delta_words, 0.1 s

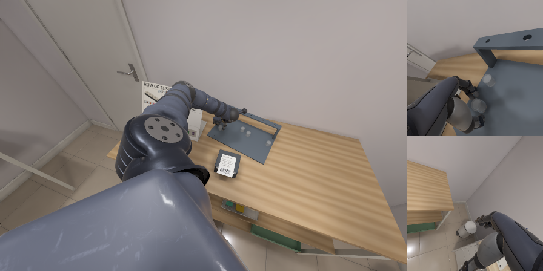R 468 200 -326, 0 100 0, 89 0 46, 96, tips 15 -12 123, 21 106 124, 4 106 125, -13 107 122, -28 104 102. L 116 689 643, 0 100 0, 44 0 -90, 40, tips 14 -19 124, 24 -74 125, 6 -74 125, -10 -40 66, -22 -40 59. Base. Head 63 51. Camera 726, 0 77 63, 100 0 0

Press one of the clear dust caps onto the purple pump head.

R right 0 L down 3 away 1 tipaway 0t500500500i500500500m500500500r500499499l500500500 B500500500 E499500
